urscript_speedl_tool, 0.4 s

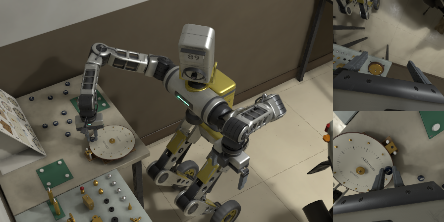R -309 1409 1254, 0 100 0, -99 0 -16, 22. L 206 1135 858, 0 100 0, 62 0 -78, 110. Base. Camera 1469, 1 70 71, 100 -1 0

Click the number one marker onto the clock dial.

speedl(in_tool([0.000, -0.001, 0.022, 0.00, 0.00, 0.02]), a=5) # right
rq_move(255) # right
speedl(in_tool([0.000, 0.000, 0.000, 0.00, 0.00, 0.00]), a=5) # left
rq_move(0) # left
set_base([0.000, 0.000, 0.000])
